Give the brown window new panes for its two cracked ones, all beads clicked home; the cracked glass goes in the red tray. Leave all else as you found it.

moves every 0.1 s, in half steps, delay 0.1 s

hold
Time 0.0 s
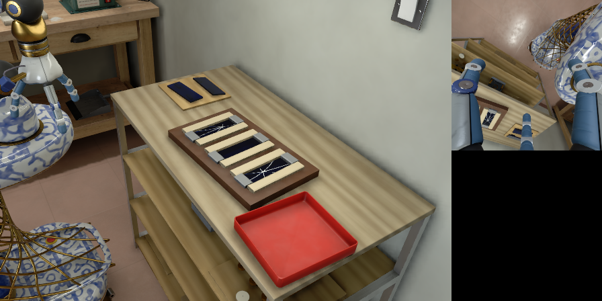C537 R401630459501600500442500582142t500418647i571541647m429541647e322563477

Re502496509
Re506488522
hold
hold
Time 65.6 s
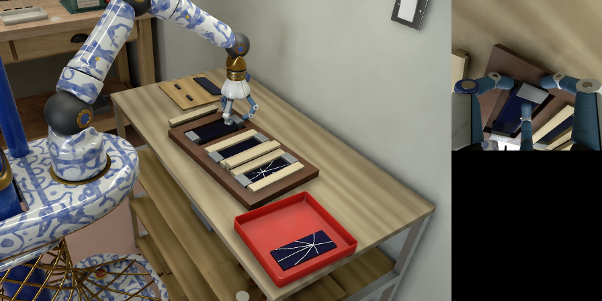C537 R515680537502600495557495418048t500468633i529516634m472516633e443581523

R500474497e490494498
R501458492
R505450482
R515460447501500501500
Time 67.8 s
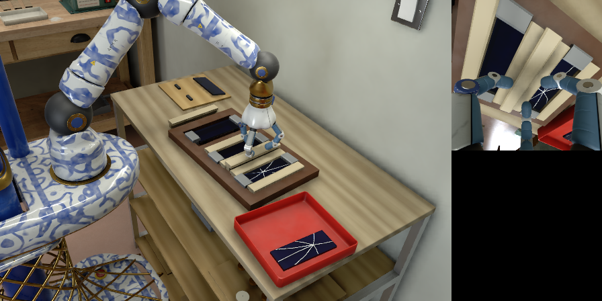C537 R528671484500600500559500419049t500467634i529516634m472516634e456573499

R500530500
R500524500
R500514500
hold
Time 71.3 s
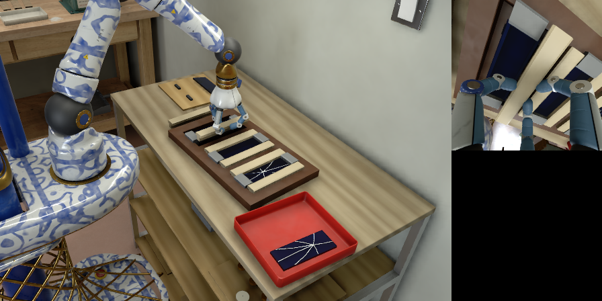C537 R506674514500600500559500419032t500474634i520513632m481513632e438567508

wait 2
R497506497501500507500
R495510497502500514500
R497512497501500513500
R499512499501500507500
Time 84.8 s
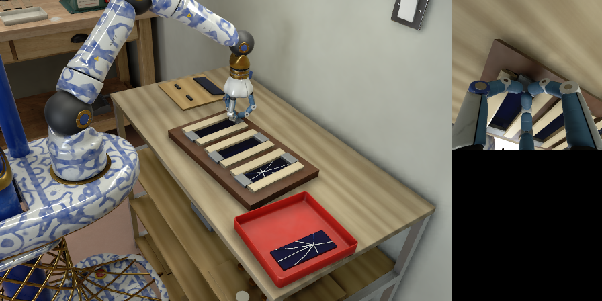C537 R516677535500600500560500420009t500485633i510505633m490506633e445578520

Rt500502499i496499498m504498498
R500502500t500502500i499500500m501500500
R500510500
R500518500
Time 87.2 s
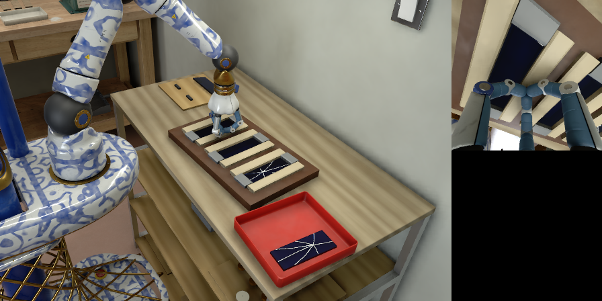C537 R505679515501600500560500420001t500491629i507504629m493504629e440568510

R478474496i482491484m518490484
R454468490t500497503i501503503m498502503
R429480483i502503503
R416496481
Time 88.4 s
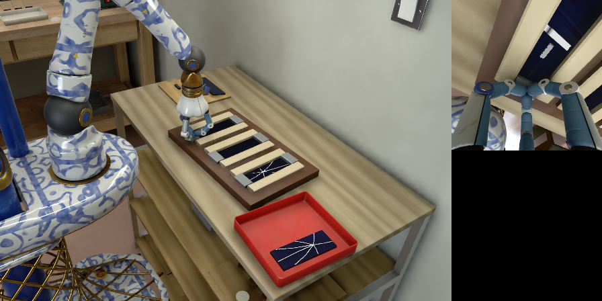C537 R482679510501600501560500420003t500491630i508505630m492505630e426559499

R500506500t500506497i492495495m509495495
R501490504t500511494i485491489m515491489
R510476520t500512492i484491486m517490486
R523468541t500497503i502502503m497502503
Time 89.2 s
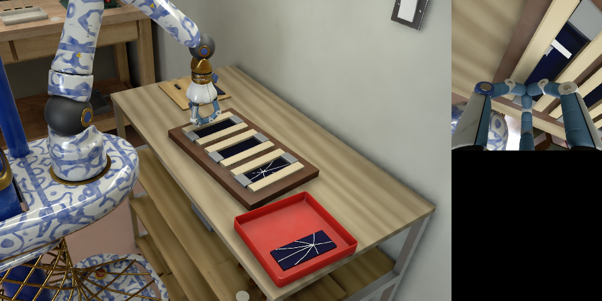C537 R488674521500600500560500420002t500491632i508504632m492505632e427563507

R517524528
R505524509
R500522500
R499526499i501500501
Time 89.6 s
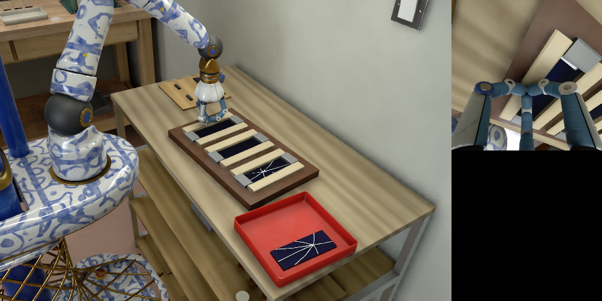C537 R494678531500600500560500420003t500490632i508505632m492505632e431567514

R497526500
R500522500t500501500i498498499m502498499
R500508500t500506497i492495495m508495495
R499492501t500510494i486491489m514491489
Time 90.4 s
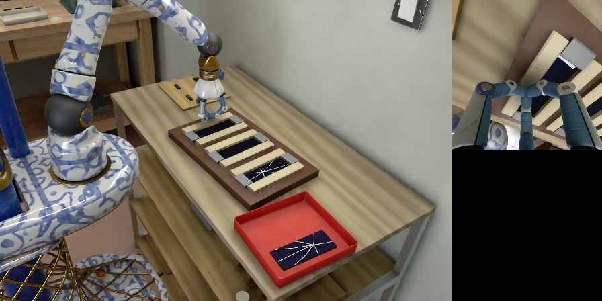C537 R493675530500600500560500420000t500493630i506503630m494503630e429566512

hold
hold
hold
R512494484t500494500i505503500m494503500
R528490465t500489500i510506500m490506500
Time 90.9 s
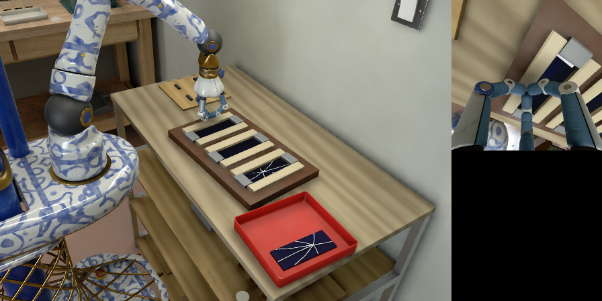C537 R494674530500600500560500420004t500490632i509505632m492505632e429566511

R545490442t500484502i514508501m486508501
R559494424t500483502i516509501m484509501
R566498415t500488501m488507502
R569500409i507504501m493504501
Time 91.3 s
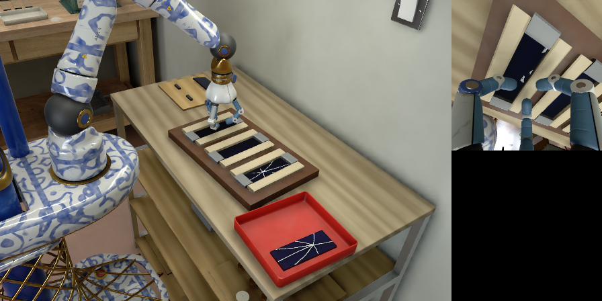C537 R504673516500600500560500420040t500471634i524514633m476514633e435566508

R570500407
R570500407
R568500408
R571498408
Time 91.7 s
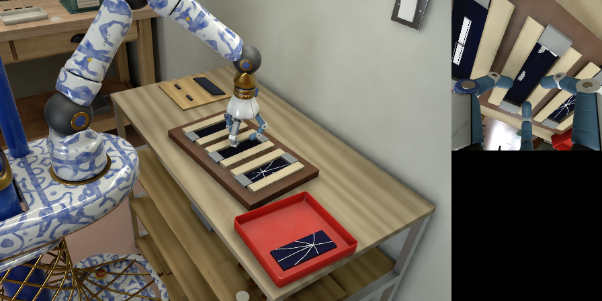C537 R519672495499600500560500420049t500467634i529516634m472516634e448569503

R571500408501502499500e561532473
R568502411
R563504415
R559506421
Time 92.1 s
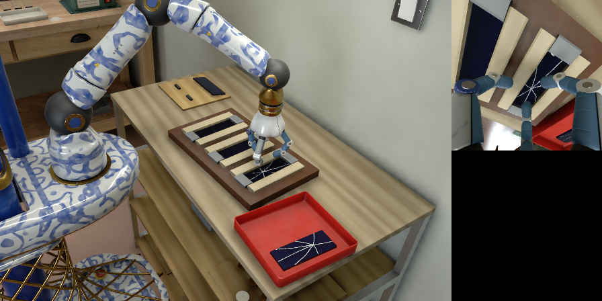C537 R535673475499600501559501420049t500467634i529516634m472516634e462577497

R543512443
R526516463
R512510484
hold
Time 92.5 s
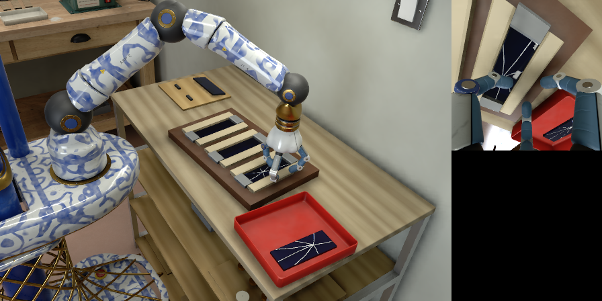C537 R543675463499600500559501419049t500467634i529516634m472516634e471584490

hold
hold
hold
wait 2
R497514497
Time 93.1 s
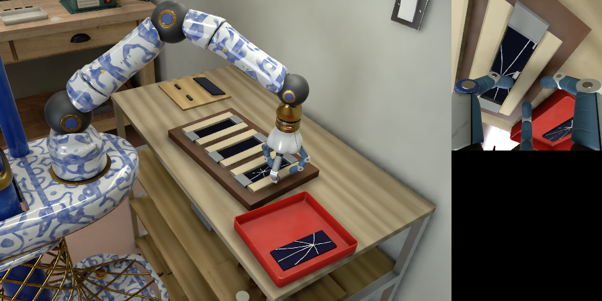C537 R543675463500600500559500419049t500467634i529516634m472516634e471584489

R495526494
R496528496
R497522497
R500512500
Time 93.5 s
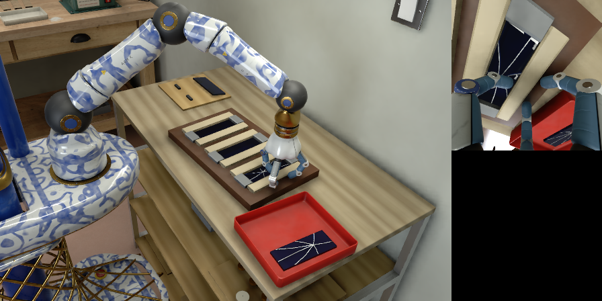C537 R542680463500600500559500420049t500467634i529516634m472516634e472585489

R500506500
Ri500501501
hold
Rt500503499i497499500m503499500
Rt500508499i492496500m508496500
Rt500511499i490495500m510494500
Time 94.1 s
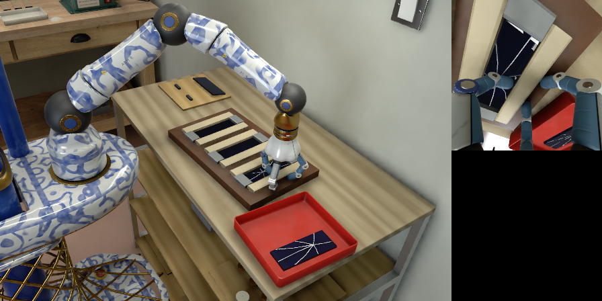C537 R542681463500600500559500420048t500468633i528516633m472516633e473585489

Rt500505500i495498500m505497500
Rt500495500i501500500
Rt500505497i495496497m505496497
Rt500510495i490494494m510494494
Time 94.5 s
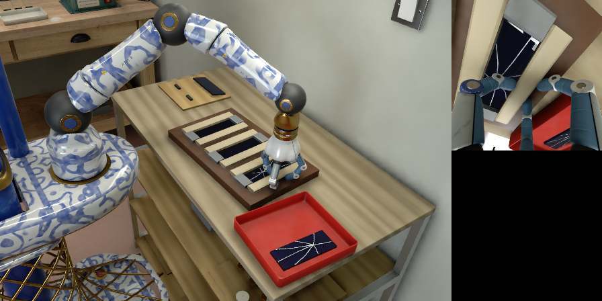C537 R542681463500600500559500420036t500472633i522513633m478513633e473586489

Rt500515494i486492492m513492492
Rt500513495i489492493m511492493
hold
Ri492491494m508491494
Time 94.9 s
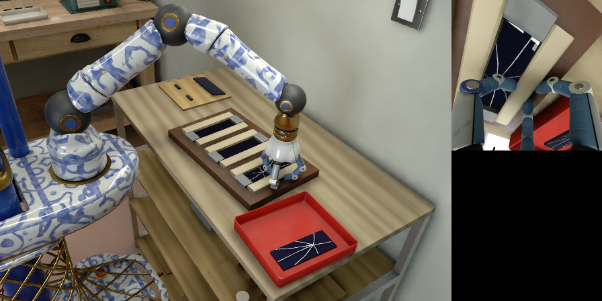C537 R542681463500600500559500420030t500474632i517513631m482513631e473586489

R500496500
R500492500
R500488500
R501486499i491492493m509492493
R501480499
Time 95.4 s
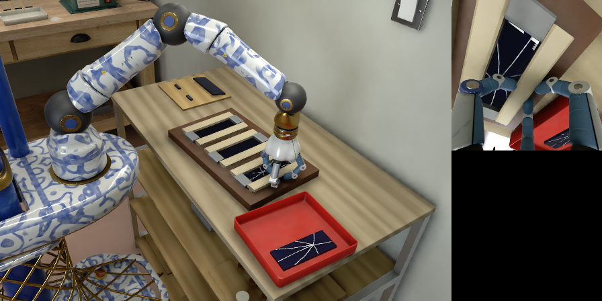C537 R542680463500600500559500420029t500474633i517512631m483512631e472585489

R500472500
R501462507500494500500
R503454521500484500500
R508462557500460500500
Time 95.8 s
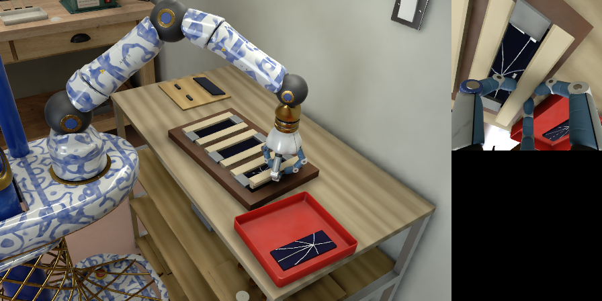C537 R542674463500600500561500421027t500474633i515512630m485512630e471583489

R514476592500436500500i494493495m506493495
R519488612500424500500
R519496619500418500500
R519500622503414500500e508526533
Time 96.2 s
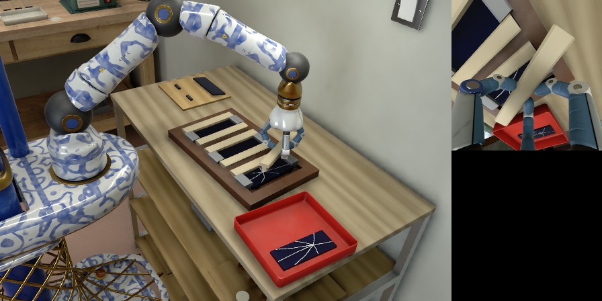C537 R545668481500600500589500453027t500474633i515512629m485512629e468582493

R519500622503414500500
R518502620501416499500
R517504616501418499500
R518516605503426500500
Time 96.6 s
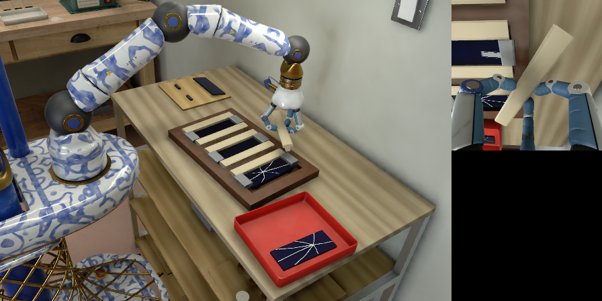C537 R550668508500600500598500518027t500474633i515512629m485512629e471589500

R514530586503438500500
R508542549501464499500
R502550517
R501548501
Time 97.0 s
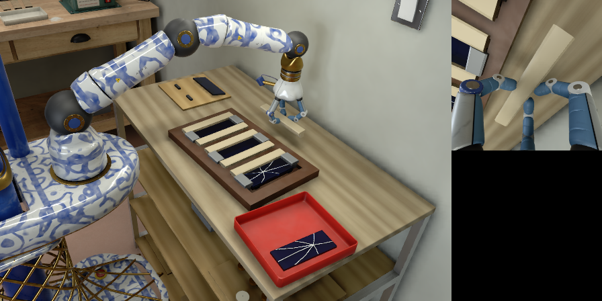C537 R553674526500600500581500559027t500474633i515512629m485512629e476600505

R501538499
R499528499
R499520499500500500500
hold
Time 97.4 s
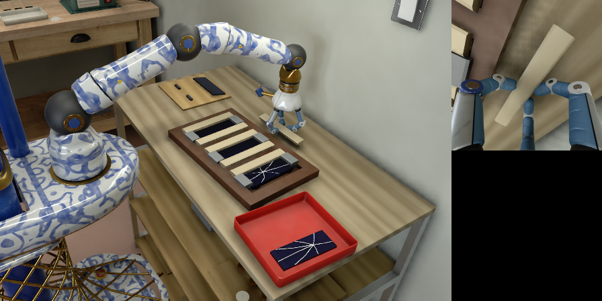C537 R553683527500600500581500559027t500474633i515512629m485512629e477603506

hold
R500500500
hold
Ri494493496m506493496
Rt500507496i498496499m502496499
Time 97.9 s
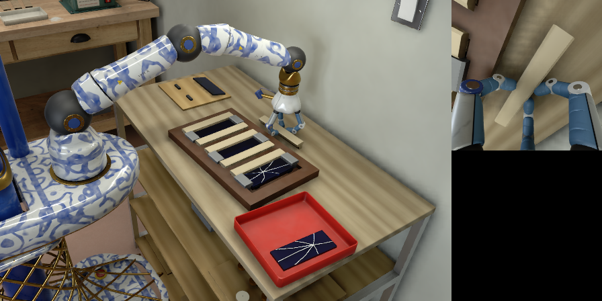C537 R553684527500600500581500559027t500474633i515512629m485512629e477603506

Rt500499499i507501503m493501503
Rt500494500i513504504m487504504
Rt500493501i514504504m486504504
Rt500494501i512503503m488504503
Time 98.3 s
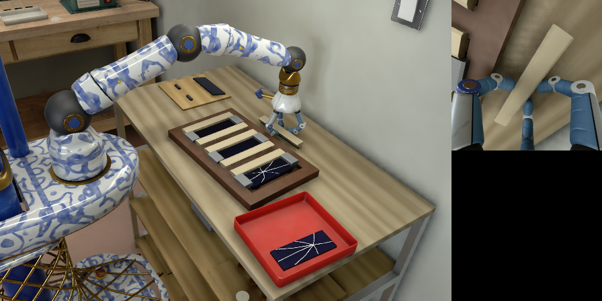C537 R553684527500600500581500559039t500471633i522515632m478515632e477603506

Rt500495501i505501501m495501501
Rt500495501i501500500m499500500
R497498497t500494502i499500500
R497488497m501500500
R497474497t500494502
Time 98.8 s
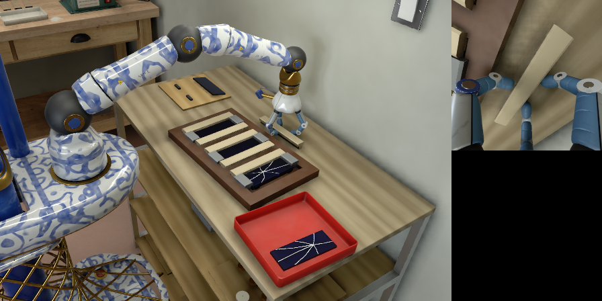C537 R554684527500600500580500559050t500469633i530517634m470517634e477604506

R496458493501494499500t500495501
R493448483501484499500t500501500
R477456453500456500500t500503499
R461472425500426500500
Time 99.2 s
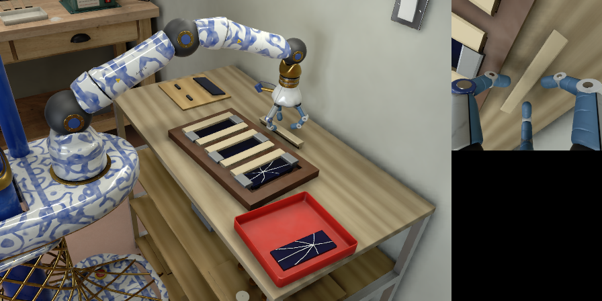C537 R553677526500600500578499562053t500463635i529517634m471517634e475598504

R452486409500412500500t500502499
R449494403500406500500
R449496403500404500500
R449496403499406501500e468450443
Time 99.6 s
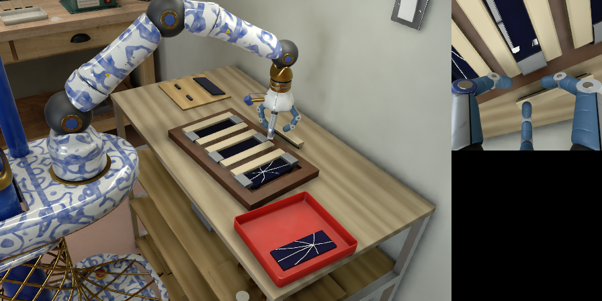C537 R543672506501600501524499597051t500467634i529517634m471517634e467581493

R452500409499410501500e472462447
R457506418500418503500e476470449
R469512437500438503500
R480514459500460500500
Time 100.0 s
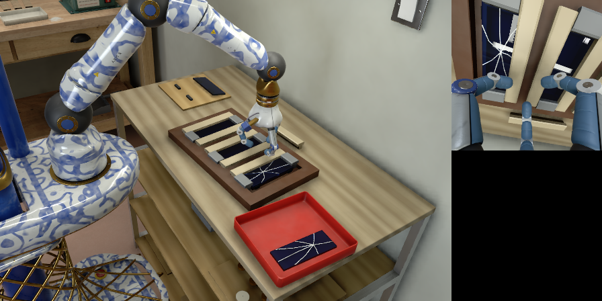C537 R533673489501600500464500593051t500467634i529517634m471517634e461571480

R488510481500480500500
hold
hold
hold
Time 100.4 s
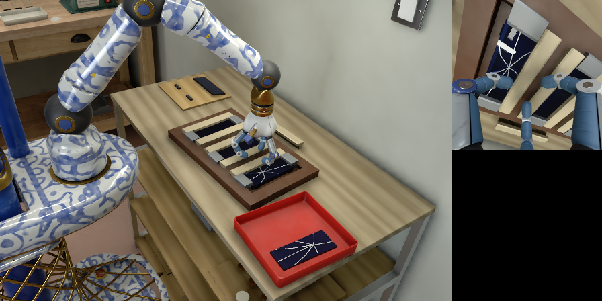C537 R529675481500600501441500580051t500467634i529517634m471517634e460570477

hold
hold
hold
R501514501
R503530503
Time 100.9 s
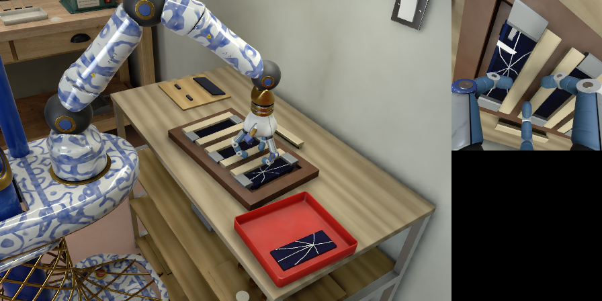C537 R529675481500600500441500581051t500467634i529517634m471517634e460570477

R503530503
R501524501
R500512500
hold
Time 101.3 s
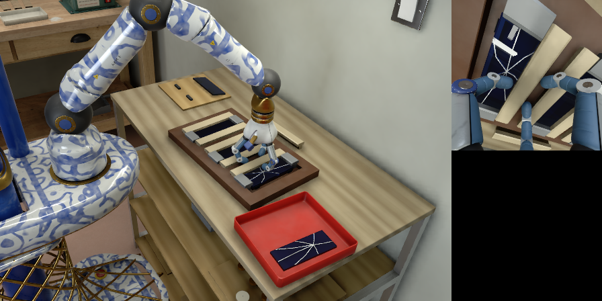C537 R529681481500600500441500581050t500467633i529516634m471516634e463572477

hold
Rt500505499i495498499m505497499
Rt500511499i490495499m510494499
Ri490495499m510494499
Rt500498501i495498499m505498499
Rt500494500i501501499m505497499
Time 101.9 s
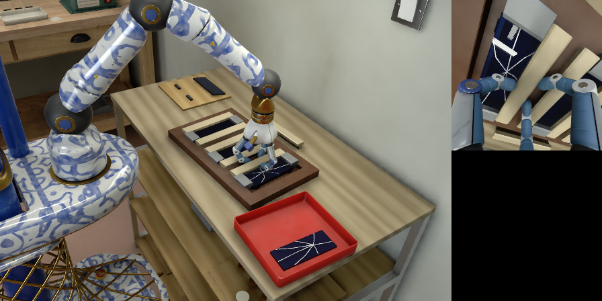C537 R529681481500600501441500581037t500473633i523513633m477513633e463572477

Rt500505498i496498498m504498498
R499504499t500511496i490495495m509495495
Rt500515494i485492491m513492491
Rt500513494i486491491m515491490
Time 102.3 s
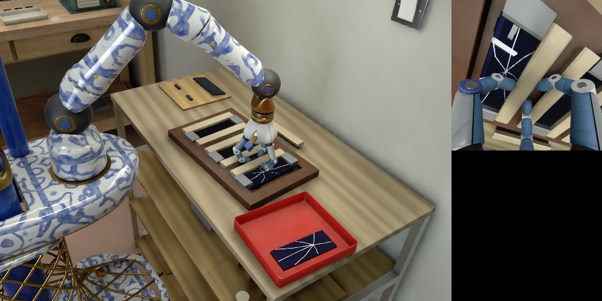C537 R529681481500600501441499581035t500473633i522513632m478513633e463572477

Ri488491492m513491491
R499500501t500513494i491491494m509490493
R499496501i492490494m506490495
R499492501
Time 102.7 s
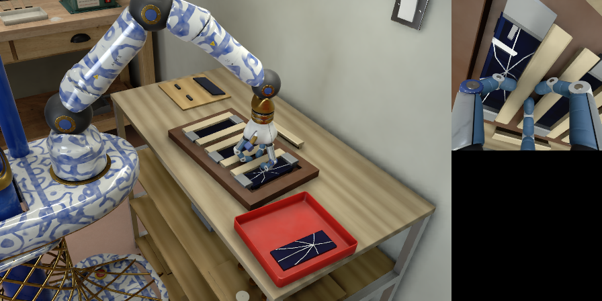C537 R529681481500600501441499581029t500474633i516513631m485513630e463572477

R500488500
R499478499t500514492i495490495m504490495
R499468499
R497464505i497489495m503489495
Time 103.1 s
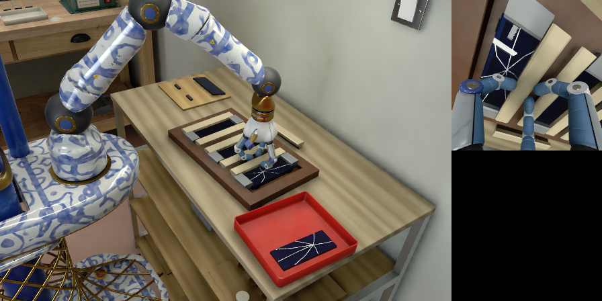C537 R529678481500600500441500581027t500473634i514513631m486513631e462571477

R488456516t500513493i493492494m506492494
R469456541
R447470570
R432488589499500501500
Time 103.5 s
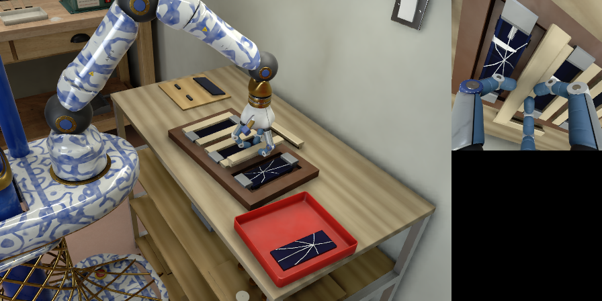C537 R526670486501600501441500581026t500474634i513513631m486513630e456567478

R427498596
R435510587
R449526566i496491495
R468532542
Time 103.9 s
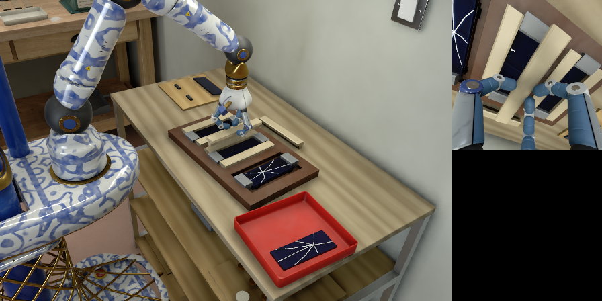C537 R511669506501600500441501581026t500474633i512513630m487513630e447562484

R486530518
R497524503
R500520500
R500514500
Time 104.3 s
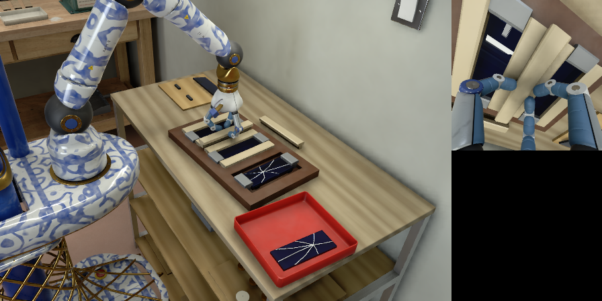C537 R507676511500600500441500581026t500474633i512513630m487513630e448564487

R500506500
Ri497490495m504490495
hold
hold
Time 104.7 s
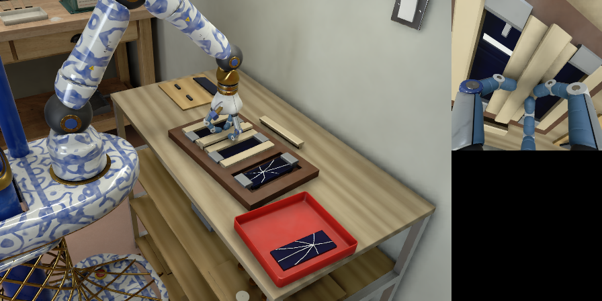C537 R507677512500600500441500581025t500474633i512513630m487513630e449564487

Rt500506497i498495498m502496498
Rt500501500i499500500m500500501
Rt500499500i501500500m499500500
Rt500498500i502501500m498501500
Rt500498500i503501500m497501500
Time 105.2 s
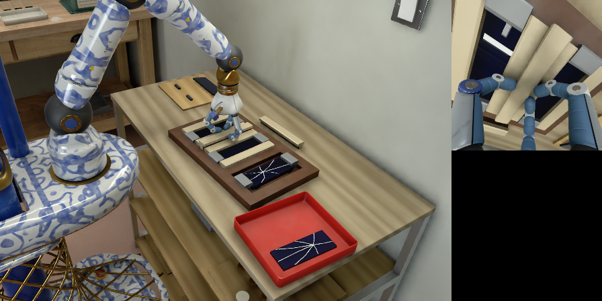C537 R507677511500600500441500581027t500473633i512514629m487514629e449564487

Rt500497500i504502501m496502501
Rt500493501i511504502m489504502
Rt500493502i512503503m488503503
Rt500497501i510501503m490501503
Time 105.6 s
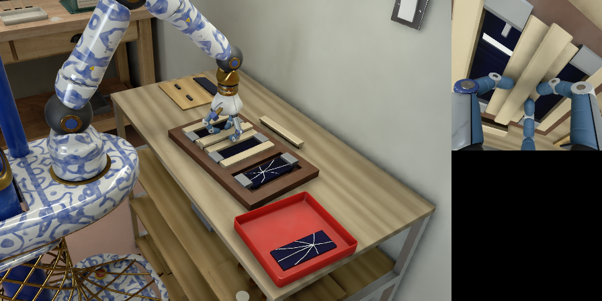C537 R507678511500600500441500581040t500467633i520516631m480516631e449564487

Rt500501500i506500502
R500492500m497500501
R500480500
R513468494
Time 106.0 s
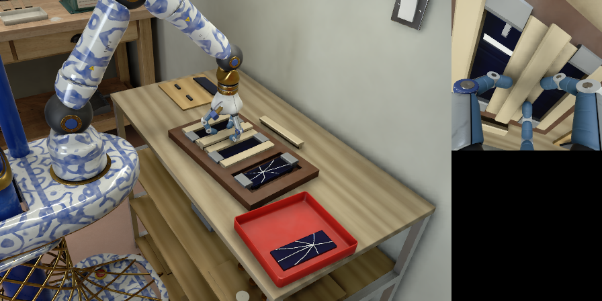C537 R507677511500600500441500581049t500467634i528517633m472517633e448564487

R534460481
R562468464
R588482449
R606494439
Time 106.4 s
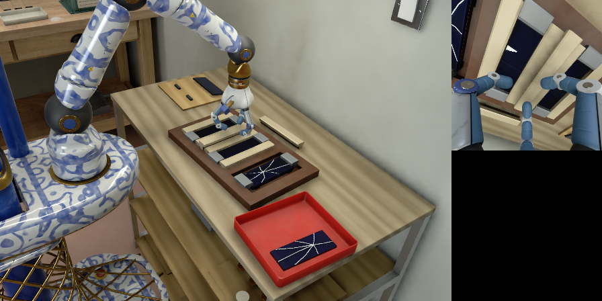C537 R517669506500600500441500581050t500467634i528517633m472517633e449564485

R612500436e569548490
R609502436
R607506437
R594520444
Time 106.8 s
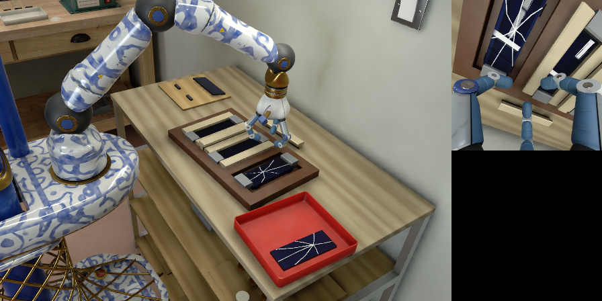C537 R538669493499600500441499581050t500467634i528517633m472517633e465575482

R571540459
R543546476500500497500
R518538490
R504530499
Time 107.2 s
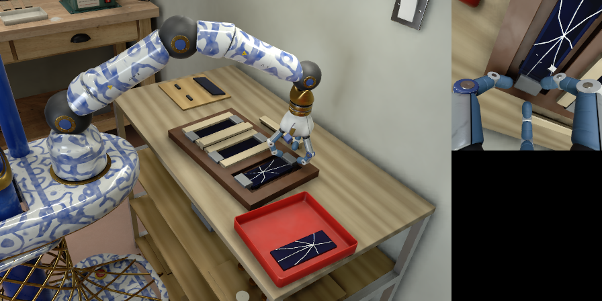C537 R554677483499600500441499581050t500467634i528517633m472517633e477589478

R499524501
R499518501
hold
Ri501500501
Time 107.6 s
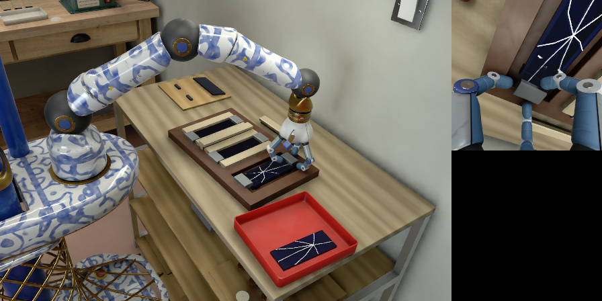C537 R554681483500600500441500581049t500467634i528516633m472517633e478590478

Rm500500502
Rm499500502
Rt500506499i495497500m505497500
R500506500t500511499i490494500m510494500
Rt500511499i490494500m510494500
Rt500507499i496497500m509495500
